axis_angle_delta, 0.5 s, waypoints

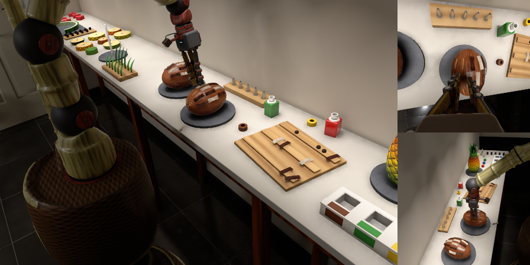R 485 130 988, 8 -19 -98, 17 -96 20, 18. Base. Camera 48 -921 1510, 30 77 -55, 90 -43 -11

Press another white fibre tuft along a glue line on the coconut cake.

position: -0.2 -0.5 2.0; rotation: 0.76 0.60 0.23 0.1
base: 0.0 0.0 0.0
